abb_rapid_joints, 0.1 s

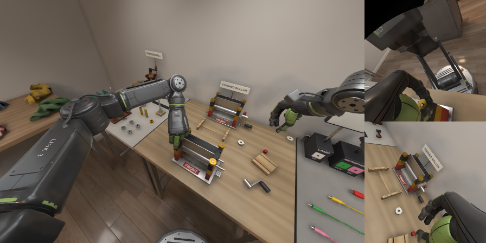R joints 126 74 -111 121 78 -72 50, 453 -305 235, 0 0 -100, 100 0 0, 16, tips 15 31 124, 24 62 125, 7 62 125, -10 41 66, -22 39 60. L joints 89 16 -87 70 122 -108 -110, 433 66 140, -1 2 -100, 99 16 -1, 7, tips 14 -36 122, 22 -50 122, 8 -66 126, -11 -43 56, -22 -42 51. Torso joints 434. Base. Camera 107 7 549, 74 6 -67, 8 -100 0
T_ROB_R: MoveAbsJ [126.0,73.5,-110.7,121.1,77.7,-71.7,49.8], vmax, fine, tool0;
T_ROB_R: g_MoveTo 16.0;
T_ROB_R: Set_thumb [15.4,31.2,123.9];
T_ROB_R: Set_index [23.9,62.5,125.4];
T_ROB_R: Set_middle [6.7,61.9,125.4];
T_ROB_R: Set_ring [-9.7,40.6,65.7];
T_ROB_R: Set_little [-21.6,39.2,59.6];
T_ROB_L: MoveAbsJ [88.7,16.3,-87.1,70.4,122.3,-108.2,-109.9], vmax, fine, tool0;
T_ROB_L: g_MoveTo 6.7;
T_ROB_L: Set_thumb [13.5,-36.3,122.3];
T_ROB_L: Set_index [22.1,-50.2,121.6];
T_ROB_L: Set_middle [8.5,-65.7,125.6];
T_ROB_L: Set_ring [-10.5,-42.6,55.6];
T_ROB_L: Set_little [-21.9,-41.7,50.8];
Set_torso [434.0];
Set_base [0.0,0.0,0.0];

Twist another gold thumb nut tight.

T_ROB_R: MoveAbsJ [126.0,73.7,-110.8,121.0,77.7,-71.6,49.6], vmax, fine, tool0;
T_ROB_R: g_MoveTo 16.4;
T_ROB_R: Set_index [23.9,62.6,125.4];
T_ROB_R: Set_middle [6.8,61.8,125.5];
T_ROB_R: Set_ring [-9.7,40.8,65.2];
T_ROB_R: Set_little [-21.4,39.2,59.7];
T_ROB_L: MoveAbsJ [88.6,15.6,-86.7,70.6,122.3,-107.2,-109.5], vmax, fine, tool0;
T_ROB_L: g_MoveTo 0.0;
T_ROB_L: Set_thumb [13.5,-35.3,122.3];
T_ROB_L: Set_index [22.1,-49.2,120.6];
T_ROB_L: Set_middle [8.5,-66.7,125.6];
T_ROB_L: Set_ring [-10.8,-42.9,55.2];
T_ROB_L: Set_little [-21.5,-41.7,50.7];
Set_base [0.0,0.2,0.0];
